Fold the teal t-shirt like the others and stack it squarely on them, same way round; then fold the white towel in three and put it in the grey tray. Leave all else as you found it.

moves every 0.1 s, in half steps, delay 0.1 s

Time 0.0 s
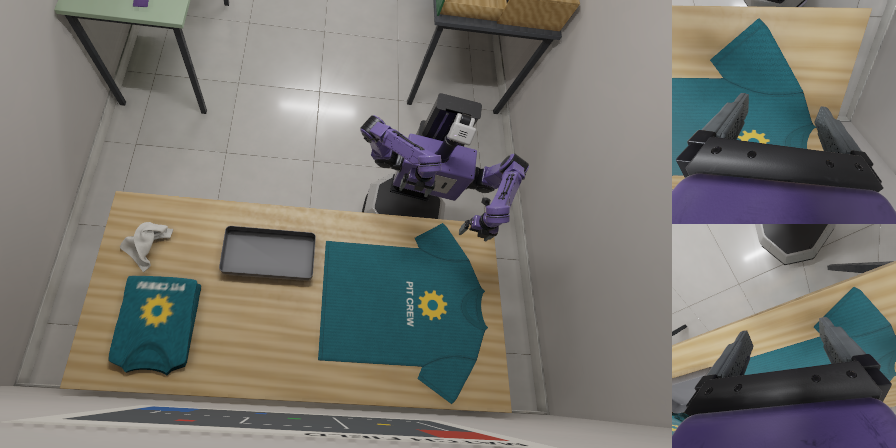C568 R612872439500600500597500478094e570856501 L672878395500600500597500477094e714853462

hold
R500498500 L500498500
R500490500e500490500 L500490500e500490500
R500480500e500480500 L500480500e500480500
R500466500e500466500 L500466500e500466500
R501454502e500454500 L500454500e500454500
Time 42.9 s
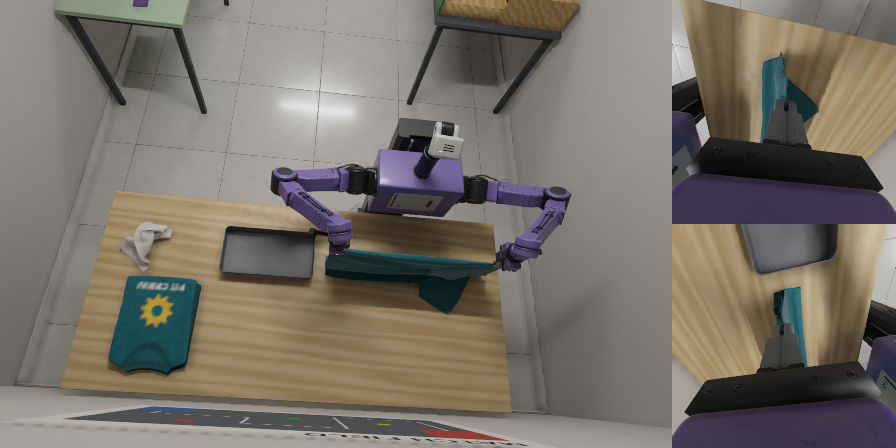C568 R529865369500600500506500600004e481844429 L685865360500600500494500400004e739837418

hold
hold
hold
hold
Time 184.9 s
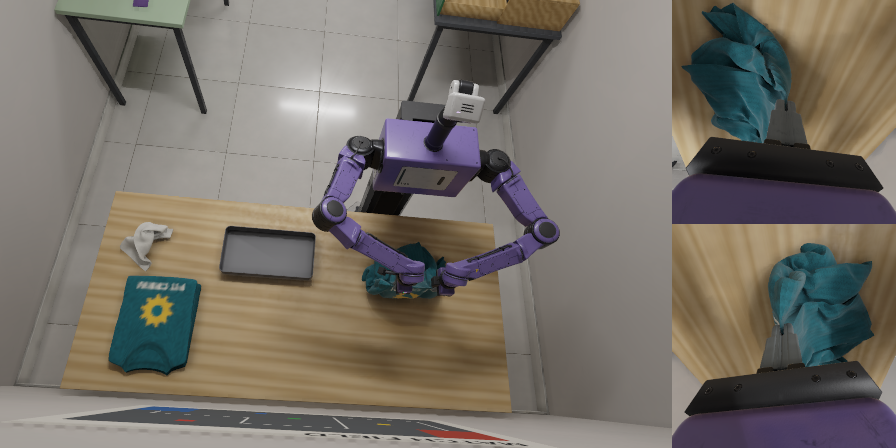C568 R591881340500600500504500600003e520802379 L629881338500600501496501400003e703816374

R498564432 L498566432
R496564434 L499564434
R498564432 L498564432
R498564432 L498564432
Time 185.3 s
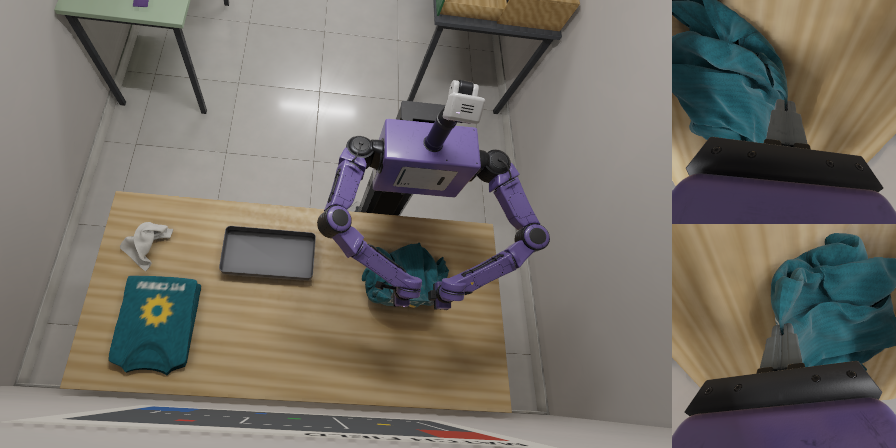C568 R590890331500600501504499600003e525810376 L628890329500600501497501400003e698822372

R498564432 L498564432e450542489
R498564432 L498564432
R498564432e557564493 L498562432
R498564432 L498562432
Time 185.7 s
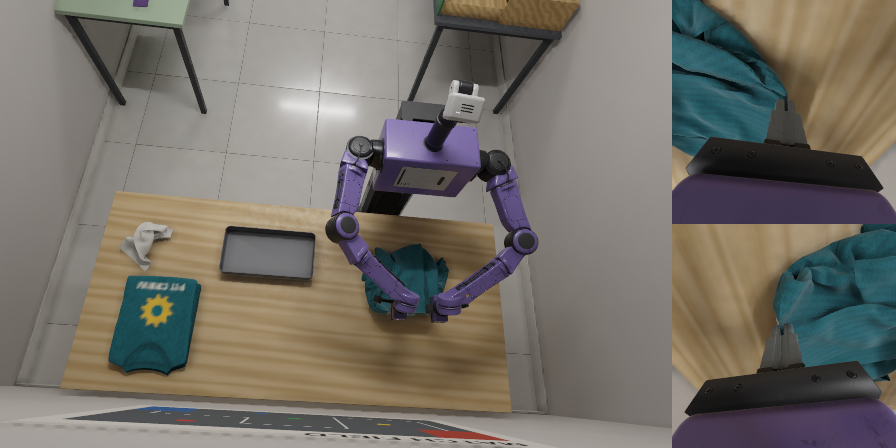C568 R590901320500600501504499600003e533818374 L628901318500600501496501400003e690828370

R498562432 L498562432
R497558435 L497558435
R499552441 L498552442
R500542453 L499542454
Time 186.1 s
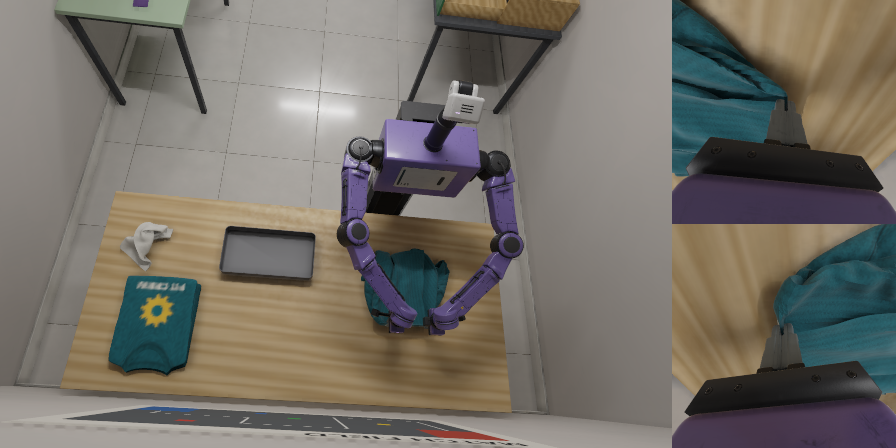C568 R589910311500600501504499600003e544828374 L628910309500600501496501400003e679834369

R500530466 L497530465
R500518480 L499518478
hold
hold
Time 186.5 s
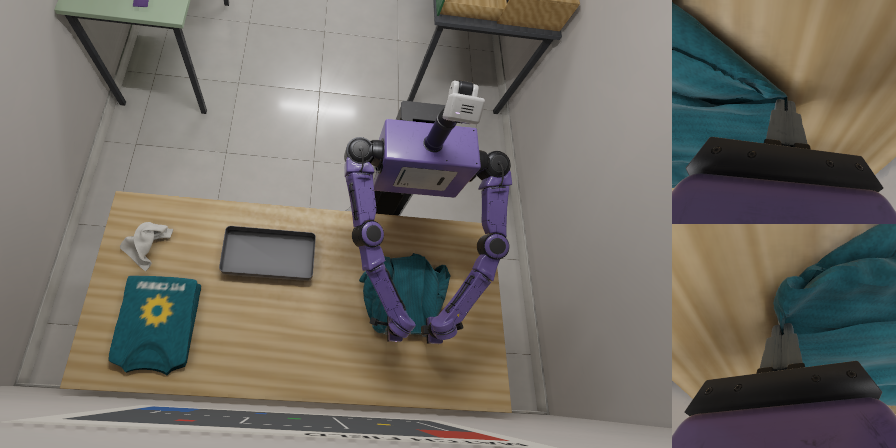C568 R589917303500600500504499600003e557835376 L627917302500600501496501400003e669837370

hold
R499500498
hold
hold
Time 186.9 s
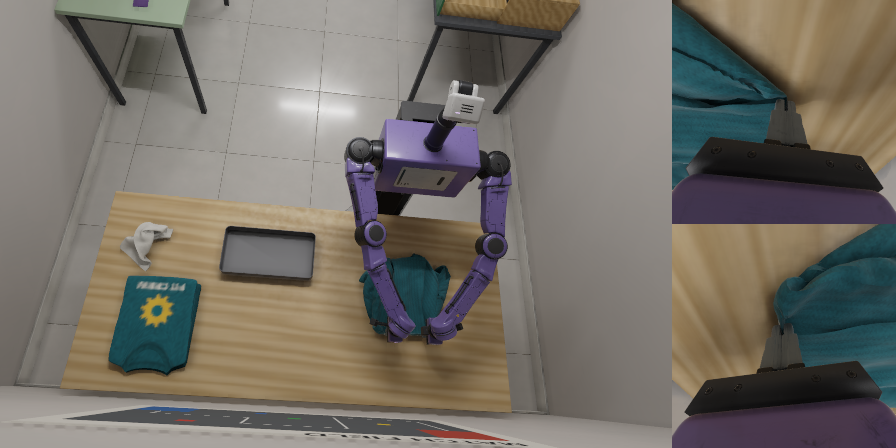C568 R589918303500600500504500600003e559835376 L627918301500600500497500400003e669837370

hold
R500500500500500500540 L500500500500500500540
R500500500500500500540 L500500500500500500540
R500500500500500500540 L500500500500500500540
R500500500500500500512 L498500501500500500514
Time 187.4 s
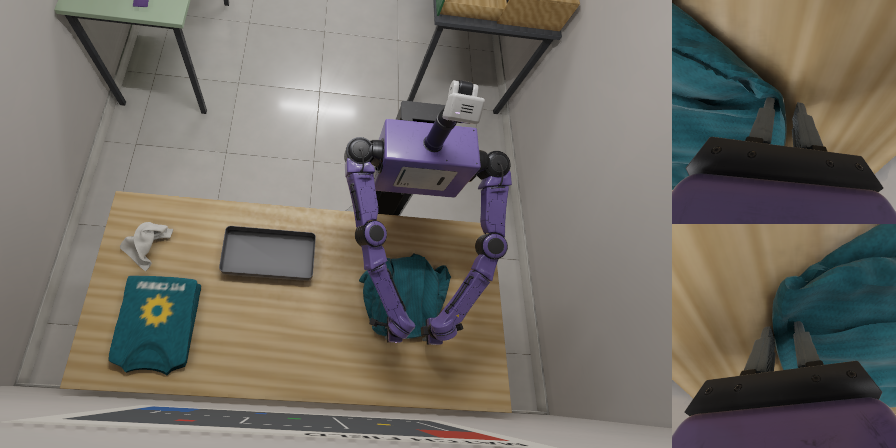C568 R589918303500600500504500600029e559836376 L627918301500600500497500400028e669837370

hold
hold
L500498500
hold
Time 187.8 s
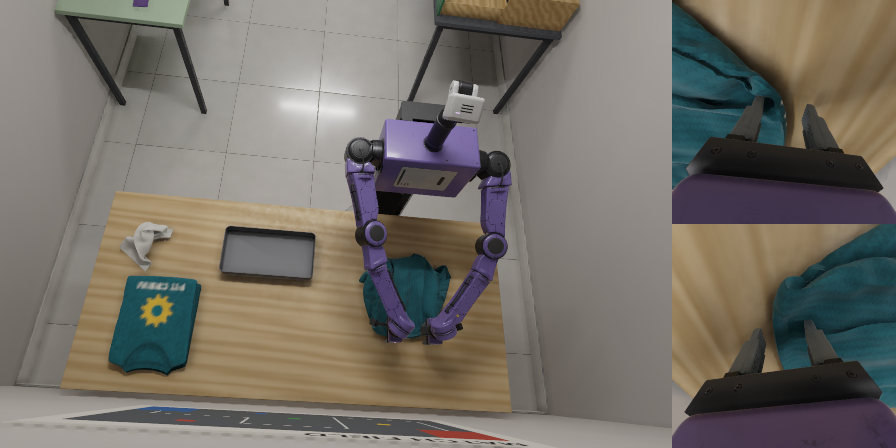C568 R589918303500600500504500600055e559836376 L627918301500600500497500400057e669837370

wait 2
R500484500 L500486500
R500468500 L500468500
R497442500 L502444499
R496426501 L504426502e538468494
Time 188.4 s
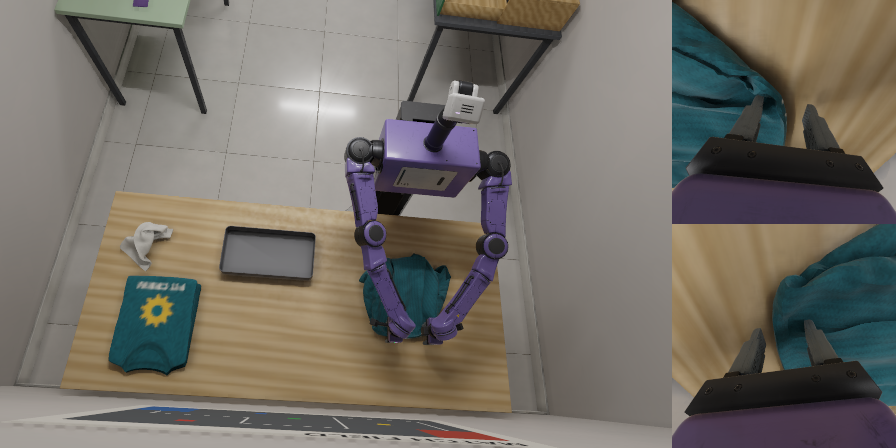C568 R589916302500600500504500600055e558834376 L627916301500600500496500400057e669836369

R489414505 L510416503e544464495
R483412510 L519412509e556462499
R467416522e409442494 L533416518e570462501
R449420532e392442502 L550420528e588462508
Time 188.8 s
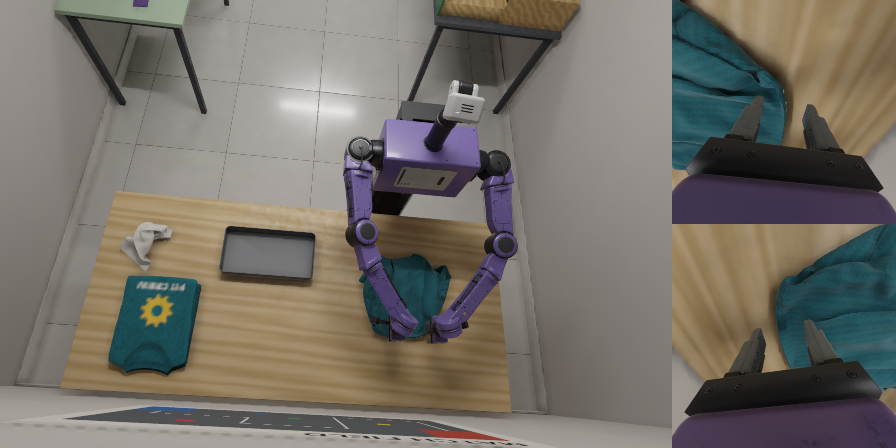C568 R588904303500600499504501600055e548826373 L628904301500600500497500400057e676831368

R428426547e373442513 L569426541e609462520
R412430559e366442526 L585432552e618464530
R400436570e361442540 L599436564e628464543
R392440576e363450550 L606442571e629466554
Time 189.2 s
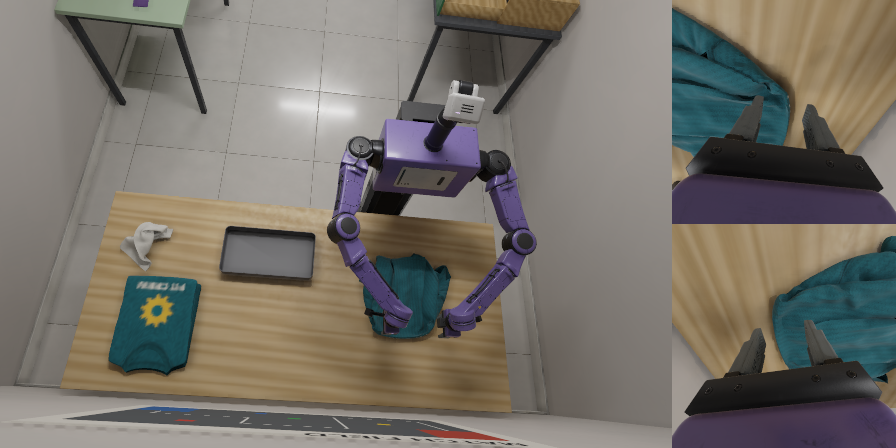C568 R579892309500600499504501600055e530816374 L637892306500600499497499400057e691825370

R389446581e366456563 L611446575e626470564
R387452583e376466571 L613452576e615474569
R391456582e388472577 L607458575e601478575
R397460580e399478579 L601462575e595480576
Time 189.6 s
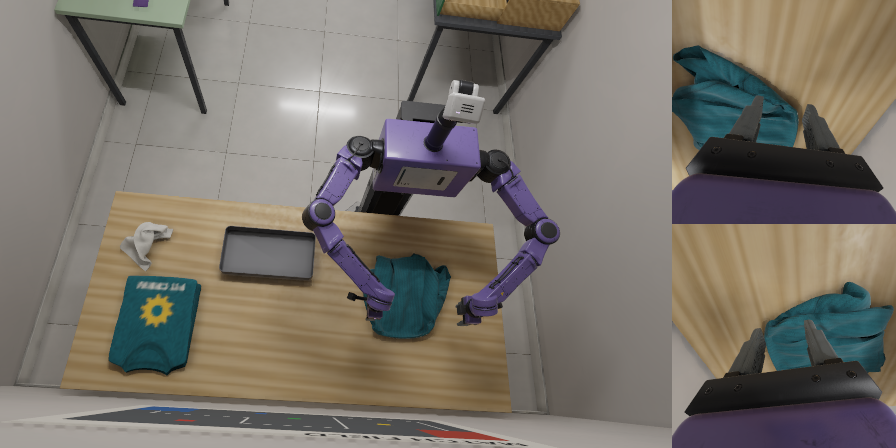C568 R562884320500600499504501600055e509809383 L654883317500600499497499400057e710820379

R405464577e410484580 L596466574e585486579
R409468579e416490586 L593466573
R410470580 L593468573
R411470582 L593470576
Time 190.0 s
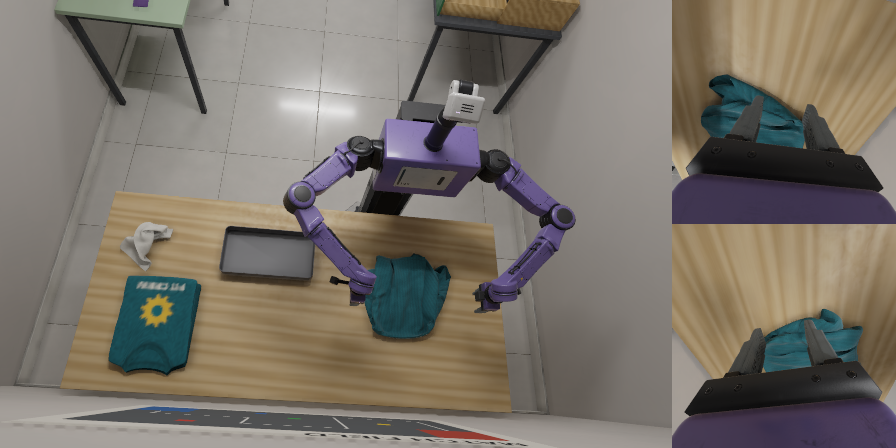C568 R547878332500600499504501600055e494806396 L669878328500600499497499400057e725818391

R413472584 L592472579
R412474586 L592474582
R413478588 L593478583
R414480590 L591482584
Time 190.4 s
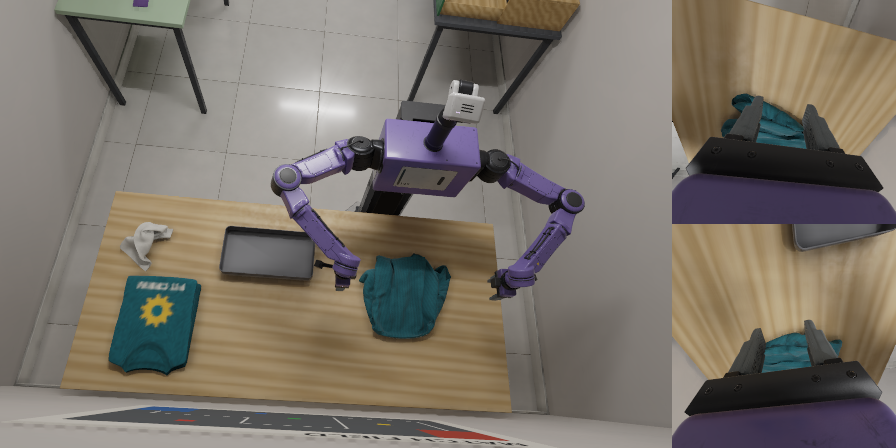C568 R536873344500600499504501600055e483806412 L681873338500600499497499400057e735816406

R419484586 L586484581
R429488579 L577488575
R441494565 L564492560
R455496547 L549496546
